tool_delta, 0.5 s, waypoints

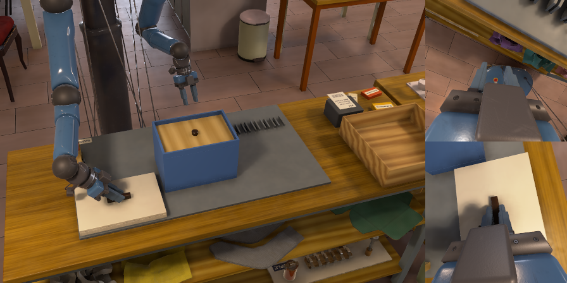R -292 1141 1049, 61 77 19, 29 0 -96, 16. L -74 1169 1641, 21 92 -33, -84 0 -54, 40. Base. Camera 1200, 1 65 76, 100 -2 0

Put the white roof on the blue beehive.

R559503418500502499484 L500500500 B500500500
